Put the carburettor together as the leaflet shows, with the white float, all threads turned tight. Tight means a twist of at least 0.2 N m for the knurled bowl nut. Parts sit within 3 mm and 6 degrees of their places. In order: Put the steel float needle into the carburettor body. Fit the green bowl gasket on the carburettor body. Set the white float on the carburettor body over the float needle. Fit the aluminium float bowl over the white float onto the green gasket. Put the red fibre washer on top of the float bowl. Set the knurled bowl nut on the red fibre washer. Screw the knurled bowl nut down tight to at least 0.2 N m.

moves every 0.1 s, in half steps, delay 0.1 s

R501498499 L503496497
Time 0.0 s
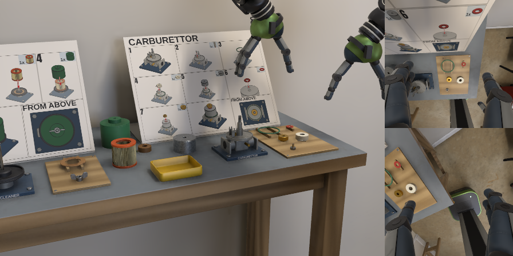C518 R606577549499600502600502496126t500425646i512574647m488574647e674519476 L550565575499600504597500524126t500575645i512426647m488426647e563492488

R501480499 L503480497
R501452499 L503450497
R501426499 L501426496
R503412497 L501412496
R503426497 L501426496
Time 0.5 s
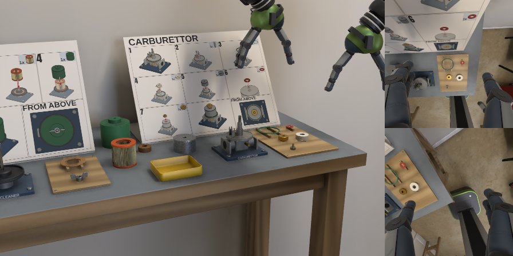C518 R606570549499600502600502496126t500425646i512574647m488574647e674519476 L550557575499600504597500524126t500575645i512426647m488426647e563493487

R503454497 L501454496
L503480497
R501494499
hold
hold
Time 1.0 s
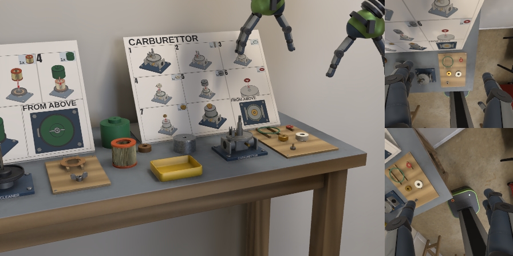C518 R606562549499600502600501496126t500425646i512574647m488574647e674518477 L550550575499600504597500524126t500575645i512426647m488426647e563494487

hold
hold
R503498494 L503496494
hold
L503496494
R503498497
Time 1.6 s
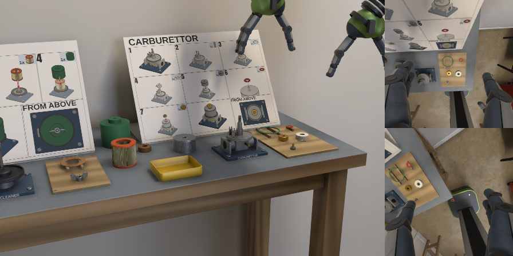C518 R607562549499600502600501496126t500425646i512574647m488574647e674518477 L550549575499600504597500524126t500575645i512426647m488426647e564494486

hold
hold
hold
B502505505
B505515514
L499498499 B508528524
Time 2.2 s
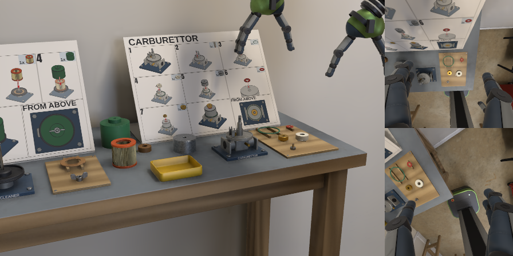C518 R605562549498600502600502497126t500425646i512574647m488574647e673518477 L548549574499600504597500525126t500575645i512426647m488426647e563494486

B511539533
B514548542
B516555548
B516559551
B516560552
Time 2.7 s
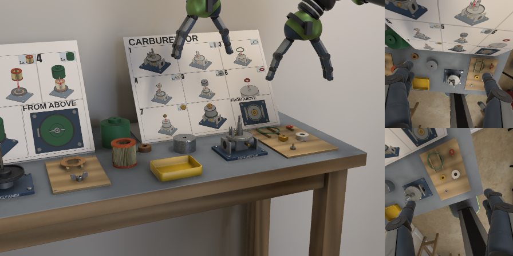C518 R561562542498600501599501511126t500425646i512574647m488574647e643518480 L501549559499600504592500538126t500575645i512426647m488426647e532494475

B516558552
B515554548
B513548542
B511540535
B509529526
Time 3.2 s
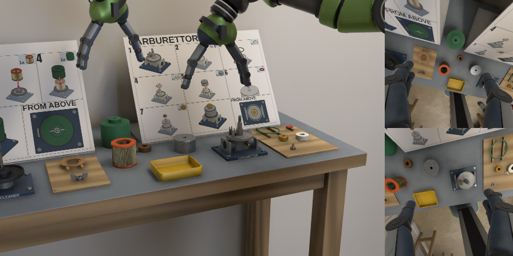C518 R510562524498600501596501528126t500425646i512574647m488574647e601518478 L449549531498600504585499553126t500575645i512426647m488426647e493494453

B505516515
hold
hold
hold
hold
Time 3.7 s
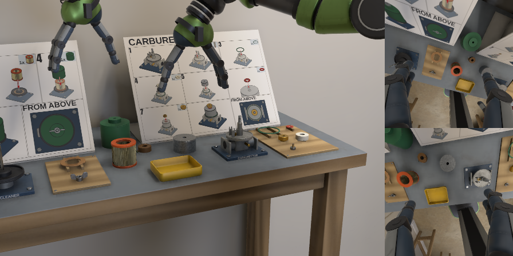C518 R502562520498600501595502532126t500425646i512574647m488574647e590519476 L440549524498600503583500556126t500575645i512426647m488426647e483494446

hold
L492502494
hold
hold
hold
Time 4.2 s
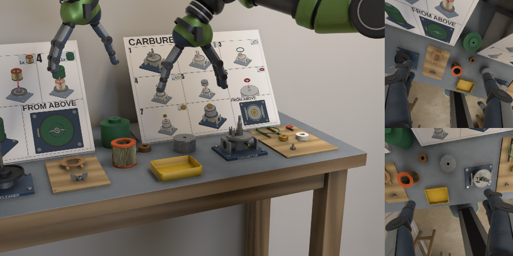C518 R500562520498600501595501532126t500425646i512574647m488574647e589518476 L438549524498600503582500557126t500575645i512426647m488426647e483494446

hold
hold
hold
hold
R506500509509488497500t500506500i500494500m500494500
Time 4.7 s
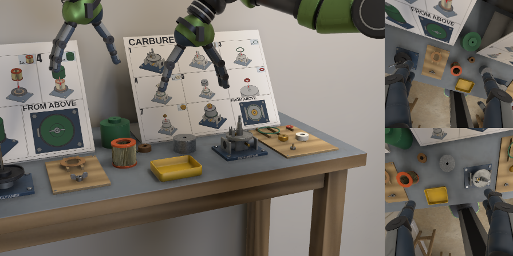C518 R501562520498600501595502532126t500425646i512574647m488574647e589518476 L439549524498600503583500556126t500575645i512426647m488426647e483494446

R514502520517476497500t500512500i500488500m500488500
R521504533526462495500t500511500i500489500m500489500
R526504541531454495500t500511499i500490499m500490499
R532504553540442492500t500511500i500489500m500489500
R542502565547434491500t500511500i500489500m500489500
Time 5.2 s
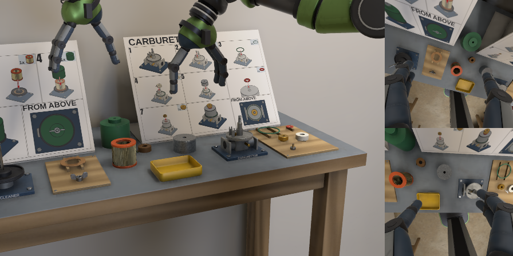C518 R504563526499599515586493551101t500440646i512559647m488559647e589518476 L439549524498600503583500556126t500575645i512426647m488426647e483494446

R553500577552426488500t500512500i500488500m500488500
R563498587554422486500t500511500i500489500m500489500
R571496593555418485500t500511500i500489500m500489500
R577496593555416482500t500512500i500488500m500488500
R576496588553414476500t500512500i500488500m500488500
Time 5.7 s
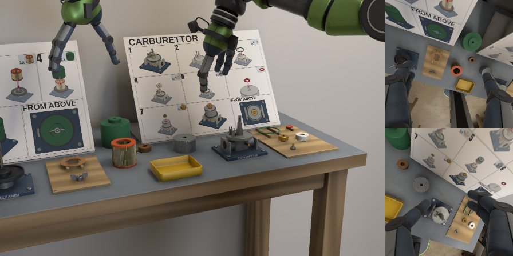C518 R515563544489587548548462579067t500457646i512542647m488542647e594520476 L439549524498600503583500556126t500575645i512426647m488426647e483494446

R571500581548412472500t500512500i500488500m500488500
R563506570543410469500t500512500i500488500m500488500
R562514557537410469500t500513500i500488500m500488500
R570524540533410465500t500513500i500487500m500487500
R586530525530410462500t500505499i500496499m500496499
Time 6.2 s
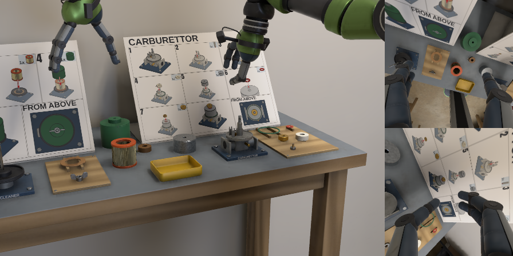C518 R528564560468573561487433573030t500476646i512524647m488524647e601522475 L439549524498600503583500556126t500575645i512426647m488426647e483494446

R609538500527412459500t500515494i500488496m500488496
R628542476524414456500t500504499i500497499m500497499
R636542450523416455500t500513495i500489497m500489497
R632542432520418452500t500495503i500501502m500501502
R614544416515416449500t500503499i500497499m500497499 L503498497
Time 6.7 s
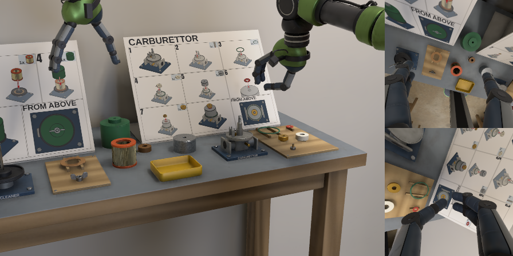C518 R551572558454574550432435534004t500490642i512512644m488512644e612525467 L439549524498600503583500556126t500575645i512426647m488426647e483494446

R589546407509416449500t500493503i500504502m500504502
R556552409502416451500t500495502
R526554415498420455500
R502552428495428460500
R491548439493438467500
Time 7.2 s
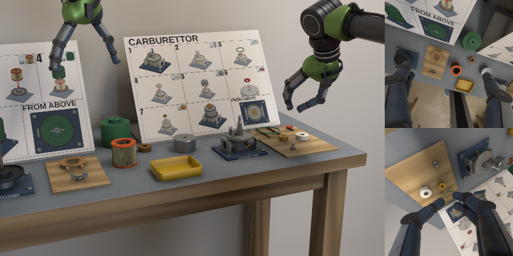C518 R565583539460588525409465478015t500483645i512515646m488515646e623526451 L439549524498600503583500556126t500575645i512426647m488426647e483494446

R485542450492448472500
R485536459492456477500
R489522472494470486500
R494510486497484491500
R499502493
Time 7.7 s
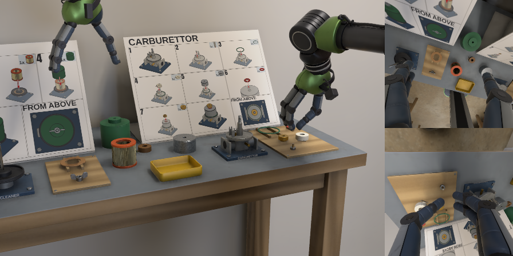C518 R563590531468594511414476454015t500483646i512515646m488515646e623526452 L439549524498600503583500556126t500575645i512426647m488426647e483494446

R500500497
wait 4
R500498500
hold
R500500500
hold
hold
hold
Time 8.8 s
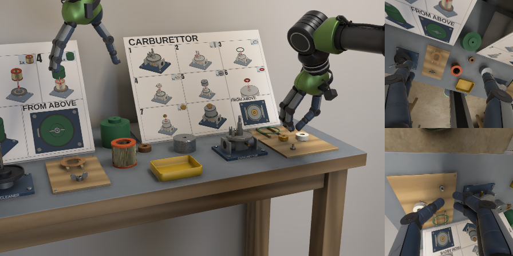C518 R563590531469595510415477453015t500483646i512515646m488515646e622526452 L439549524498600503583500556126t500575645i512426647m488426647e483494446

R501514507501500501500
R501530516
R501546516
R503550511
R501542504
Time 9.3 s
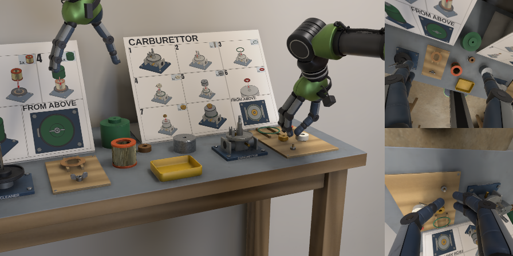C518 R563596533469594511415477453015t500483646i512515646m488515646e621526454 L439549524498600503583500556126t500575645i512426647m488426647e483494446

R501530501
R501516499
hold
hold
hold
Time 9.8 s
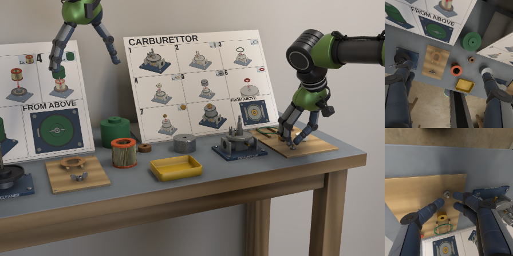C518 R563601533469594511415477453015t500483646i512515646m488515646e620526455 L439549524498600503583500556126t500575645i512426647m488426647e483494446

R501502499
R503506497t500504500i500496500m500496500
R503506497499502501500t500505500
Rt500505500i500495500m500495500
Rt500505500i500495500m500495500
R501498499500500500500t500505500i500495500m500495500
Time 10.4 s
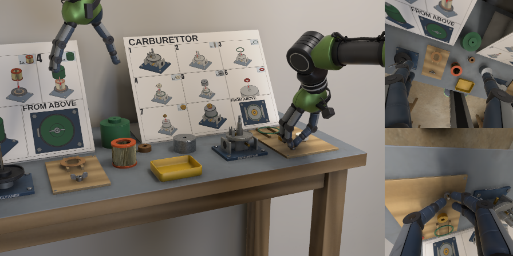C518 R563602533468594510415476454007t500487646i512512647m488512647e620526455 L439549524498600503583500556126t500575645i512426647m488426647e483494446

Rt500505500i500495500m500495500
Rt500505500i500495500m500495500
Rt500501499i500499499m500500499
Rm500501500
R501500499m500502500
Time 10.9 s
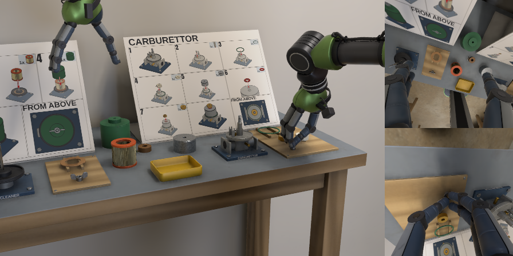C518 R563602533468594510414476454000t500492646i512508647m488506646e620526455 L439549524498600503583500556126t500575645i512426647m488426647e483494446

hold
Ri500499500
hold
hold
R501488499
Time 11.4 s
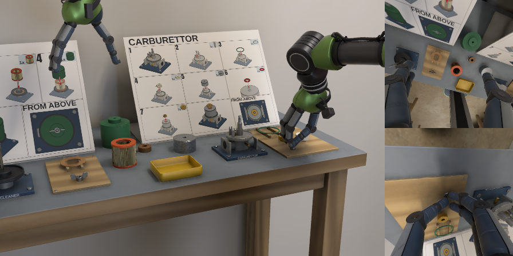C518 R563602533468594510414476454000t500492645i512508647m488507646e620526455 L439549524498600503583500556126t500575645i512426647m488426647e483494446

R497474500500498500500
R483452500501486504500
R463434500500470508500
R435418499501450516500
R412410499501436518500
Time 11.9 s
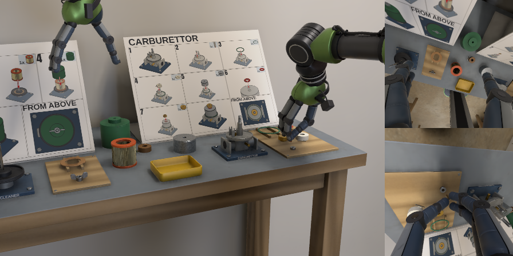C518 R560596533466594508418475448000t500492645i512508647m488507646e620526454 L439549524498600503583500556126t500575645i512426647m488426647e483494446

R394410500503426523500
R385418500503420523500
R383436500503418523500
R388458500503420523500
R412490499501438518500
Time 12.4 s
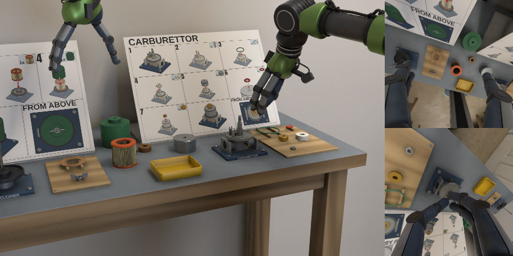C518 R539579533454588488458467416000t500492645i512508647m488507646e615526460 L439549524498600503583500556126t500575645i512426647m488426647e483494446

R443516499501460513500
R473524498
R490514498501492504500
hold
R501500499
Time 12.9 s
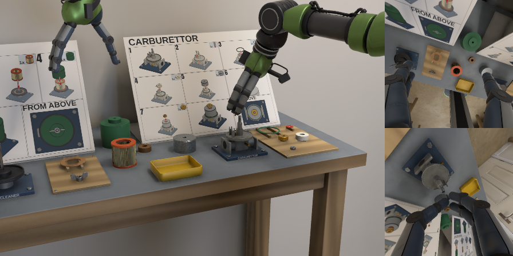C518 R526580532452584475487465407000t500492645i512508647m488507646e610525466 L439549524498600503583500556126t500575645i512426647m488426647e483494446

hold
hold
hold
R501512499500498500500
R501526499500494500500
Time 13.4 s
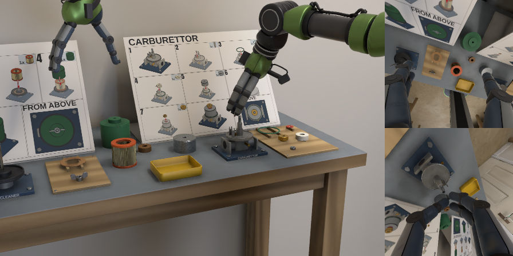C518 R526580532452584475487465407000t500492645i512508647m488507646e610525466 L439549524498600503583500556126t500575645i512426647m488426647e483494446

R501538499500492500500
R501540499500490500500
R501530499
hold
hold
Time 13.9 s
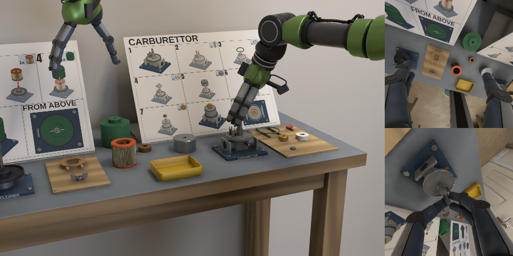C518 R526587532454584472492465407000t500492645i512508647m488507646e609525467 L439549524498600503583500556126t500575645i512426647m488426647e483494446

hold
hold
R501504499
R501510499
R501514499
R501514499
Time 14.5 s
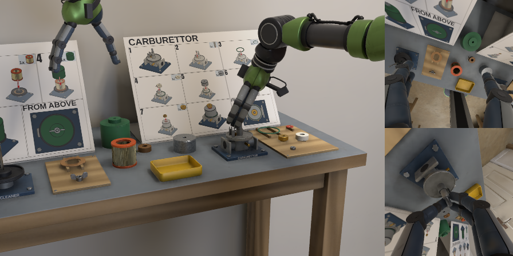C518 R526588532454584472492465407000t500492645i512508647m488507646e609525467 L439549524498600503583500556126t500575645i512426647m488426647e483494446

Ri500499500
Rt500499500i500501500m500501500
R501502499t500497500i500503500m500503500
hold
hold
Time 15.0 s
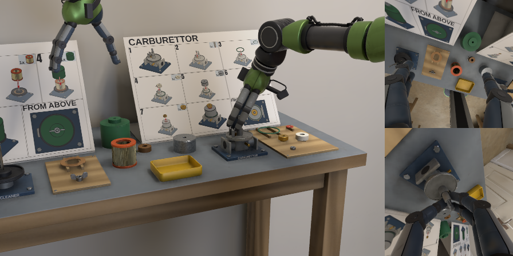C518 R526590532454584472492465407002t500490645i512509646m488509646e609524468 L439549524498600503583500556126t500575645i512426647m488426647e483494446

hold
Ri500502501
hold
Ri500503501
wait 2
R500472497
R501448499t500496500i500507501m500504500
R508432506501510496500t500487500i500517500m500513500
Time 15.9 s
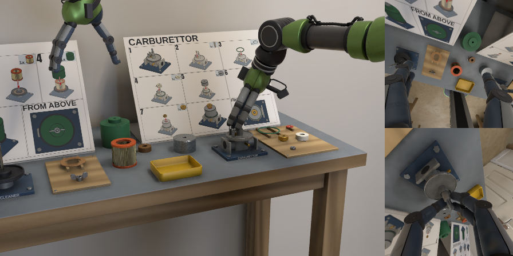C518 R526588532454584472492465407005t500489645i512511647m488510646e609525467 L439549524498600503583500556126t500575645i512426647m488426647e483494446

R520438517500522489500t500479500i500522499m500521500
R536456537499544476500t500480500i500518499m500520500
R550478557499562465500
R562496571498576458500t500494500i500504500
R566510578498580455500
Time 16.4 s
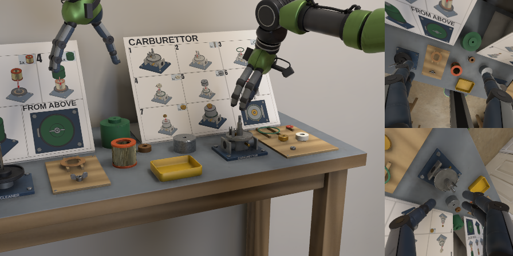C518 R532579539460590483465468412050t500466645i512534646m488533647e608524468 L439549524498600503583500556126t500575645i512426647m488426647e483494446

R569520581499582453500
R570528583499582453500
R570534580499582453500
R564540574499576456500
R552542558499560465500
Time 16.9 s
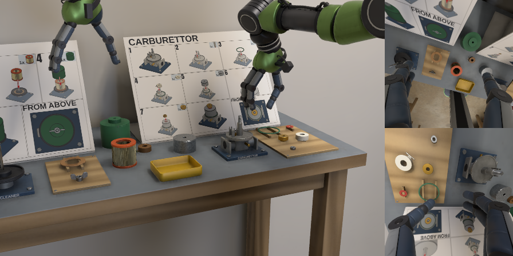C518 R546584556485599498415486449052t500465645i512534646m488534647e597519481 L439549524498600503583500556126t500575645i512426647m488426647e483494446

R538540541500542475500
R524528521500524486500
hold
R506504500
hold
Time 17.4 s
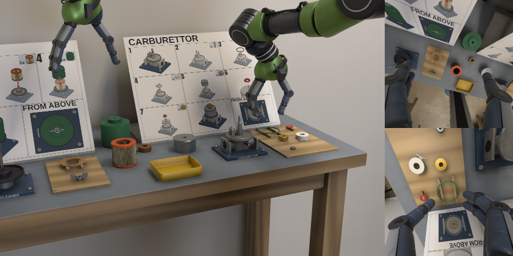C518 R552591564499600500404499472052t500465645i512534646m488534647e589512493 L439549524498600503583500556126t500575645i512426647m488426647e483494446

hold
hold
R501516499
R501532499500500497500
R503546497
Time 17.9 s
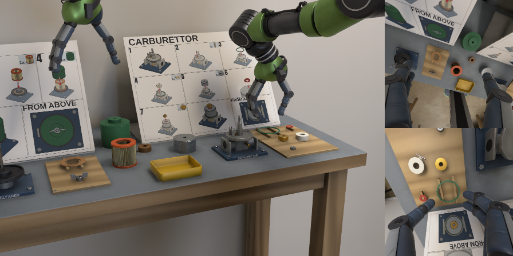C518 R552592564500600500404500472052t500465645i512534646m488534647e588511494 L439549524498600503583500556126t500575645i512426647m488426647e483494446

R503546497
R501538499
R503528497
hold
hold
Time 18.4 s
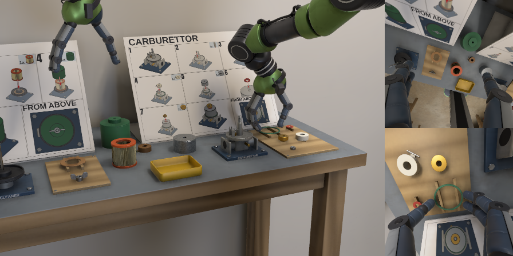C518 R552601564501600500404501472052t500465645i512534646m488534647e585508498 L439549524498600503583500556126t500575645i512426647m488426647e483494446

hold
Rt500504500i500496500m500496500
Rt500512500i500488500m500488500
Ri500488500m500488500
Rt500512500i500488500m500488500
Rt500505499i500497499m500497499
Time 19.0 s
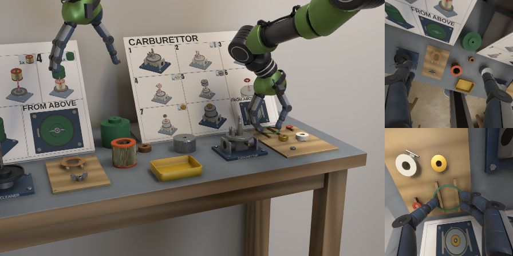C518 R552601564501600500404501472040t500470646i512528647m488528647e585508498 L439549524498600503583500556126t500575645i512426647m488426647e483494446

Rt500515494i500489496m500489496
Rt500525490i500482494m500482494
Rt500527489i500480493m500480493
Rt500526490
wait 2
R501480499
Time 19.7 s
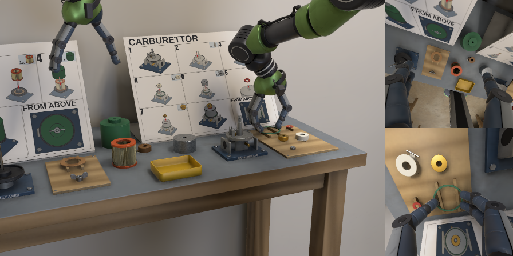C518 R553601564501600500404501472040t500471645i512529647m488529647e585508498 L439549524498600503583500556126t500575645i512426647m488426647e483494446

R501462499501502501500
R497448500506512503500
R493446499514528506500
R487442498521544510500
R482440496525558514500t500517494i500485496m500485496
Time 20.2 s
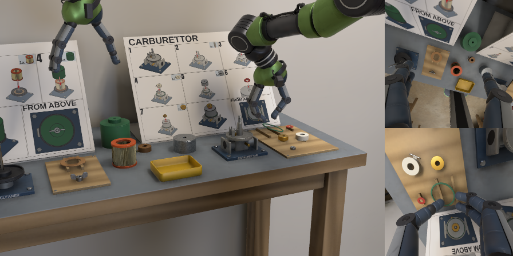C518 R552594564499600504402500480008t500490639i512515643m488514643e587511495 L439549524498600503583500556126t500575645i512426647m488426647e483494446

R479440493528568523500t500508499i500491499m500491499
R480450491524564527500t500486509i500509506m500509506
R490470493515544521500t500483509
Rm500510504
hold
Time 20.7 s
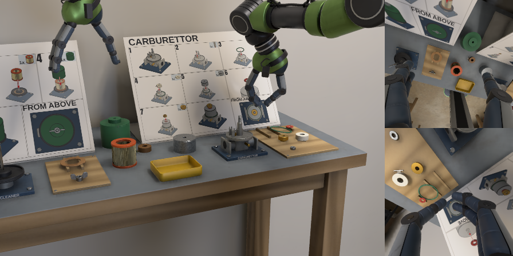C518 R548584563489597523403485519013t500485644i512515646m488515646e592515489 L439549524498600503583500556126t500575645i512426647m488426647e483494446

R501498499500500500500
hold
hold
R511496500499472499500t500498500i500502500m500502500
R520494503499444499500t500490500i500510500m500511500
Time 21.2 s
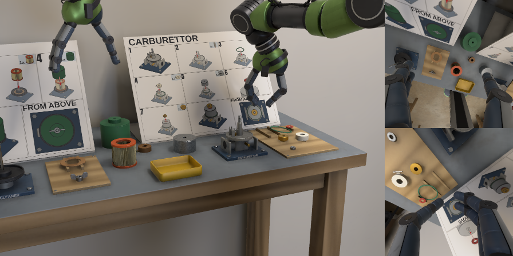C518 R547584564489597523403485519019t500481645i512518647m488518647e592515488 L439549524498600503583500556126t500575645i512426647m488426647e483494446

R530498505499420496500t500483500i500516500m500517500
R532504507499410496500t500486500i500514500m500514500
R535512507499406496500
R535516507499404496500
R535518507500404494500
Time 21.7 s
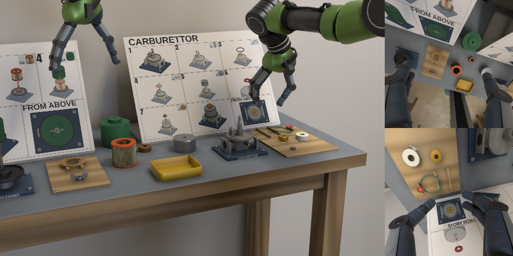C518 R553584565481597512408487464051t500465645i512534647m488534647e598519483 L439549524498600503583500556126t500575645i512426647m488426647e483494446

R535520507500404494500
R535522507500404494500
R534526506499404496500
R531530506500412497500
R528532506500422497500
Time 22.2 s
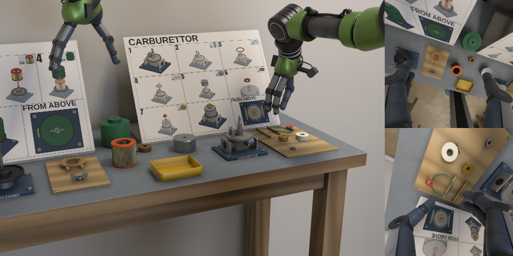C518 R560590566482598496456488411052t500465645i512534647m488534647e606522479 L439549524498600503583500556126t500575645i512426647m488426647e483494446

R520524506501448499500
R511514503501472499500
R504504499
hold
hold
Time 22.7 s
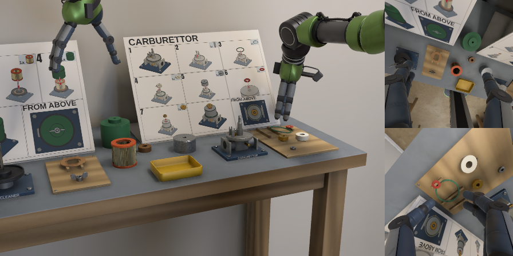C518 R562593567484598493478489403052t500465645i512534647m488534647e607522479 L439549524498600503583500556126t500575645i512426647m488426647e483494446

hold
hold
R500514497
R500530497
R500540497
R500540497
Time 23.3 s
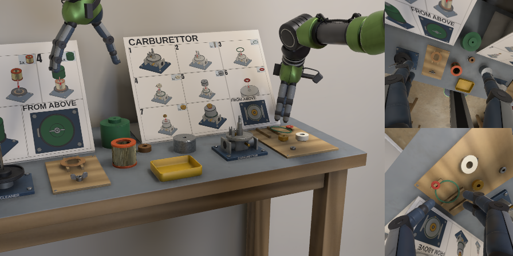C518 R562596567484598493478489403052t500465645i512534647m488534647e607522479 L439549524498600503583500556126t500575645i512426647m488426647e483494446

R501532499
R501522499
R501512499
hold
hold
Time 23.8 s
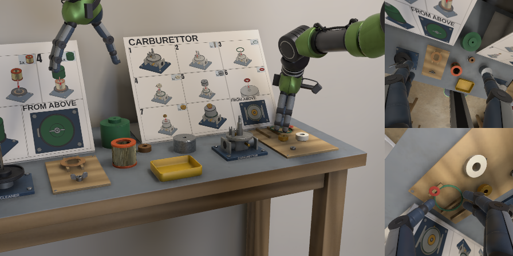C518 R562602567484598493478489403052t500465645i512534647m488534647e607522480 L439549524498600503583500556126t500575645i512426647m488426647e483494446

Rt500504500i500496500m500496500
Rt500512500i500488500m500488500
Ri500488500m500488500
Rt500512500i500492500m500488500
Rt500505498i500496498m500496498
